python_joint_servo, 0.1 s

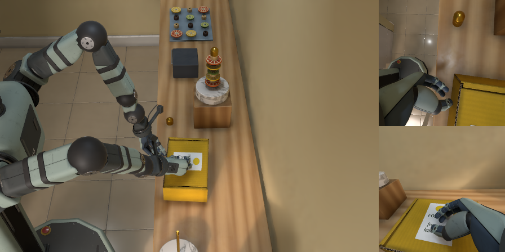R joints 120 3 30 102 3 29 39, 570 38 93, 15 75 -64, 94 -30 -13, 14, tips 13 26 104, 20 52 105, 5 54 106, -8 34 56. L joints 130 -1 12 114 3 2 149, 507 110 36, 68 -47 -56, 41 -39 82, 13, tips 12 -27 104, 20 -53 105, 6 -52 105, -8 -34 55. Torso joints 739. Base. Camera 542 -844 1219, 4 68 -74, 100 -6 0
right.servo_j([2.091, 0.057, 0.517, 1.782, 0.052, 0.498, 0.681])
right.gripper.move(0.014)
right.move_thumb(0.013, 0.026, 0.104)
right.move_index(0.020, 0.052, 0.105)
right.move_middle(0.005, 0.054, 0.106)
right.move_ring(-0.008, 0.034, 0.056)
left.servo_j([2.263, -0.020, 0.218, 1.992, 0.051, 0.038, 2.601])
left.gripper.move(0.013)
left.move_thumb(0.012, -0.027, 0.104)
left.move_index(0.020, -0.053, 0.105)
left.move_middle(0.006, -0.052, 0.105)
left.move_ring(-0.008, -0.034, 0.055)
torso.move(0.739)
base.move(0.000, 0.000, 0.000)

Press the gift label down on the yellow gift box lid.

right.servo_j([2.099, 0.056, 0.523, 1.826, 0.065, 0.523, 0.695])
right.gripper.move(0.012)
right.move_thumb(0.013, 0.027, 0.104)
right.move_middle(0.004, 0.050, 0.105)
right.move_ring(-0.008, 0.033, 0.055)
left.servo_j([2.262, -0.020, 0.218, 1.989, 0.051, 0.036, 2.601])
left.gripper.move(0.014)
left.move_thumb(0.013, -0.026, 0.105)
left.move_index(0.020, -0.052, 0.105)
